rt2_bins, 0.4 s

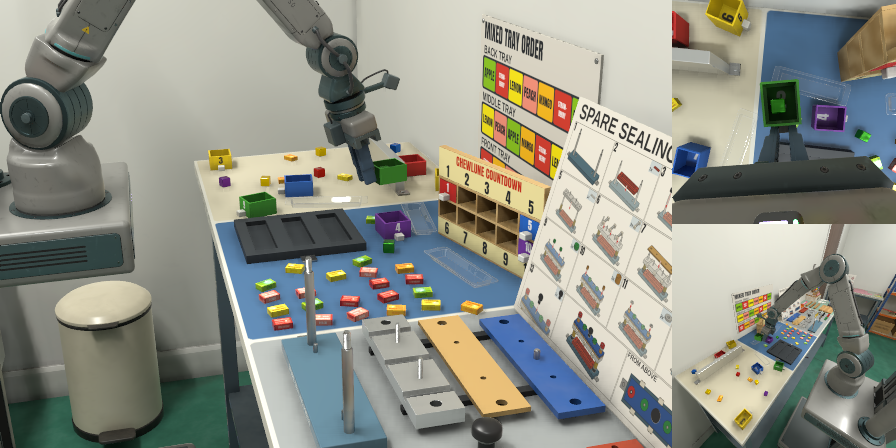R 577 -34 82, 26 5 -96, 19 -98 0, 13. Base. Camera 205 -1472 558, 20 91 -36, 97 -22 -3

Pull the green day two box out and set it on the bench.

0 124 184 126 128 129 122 240 128 128 128
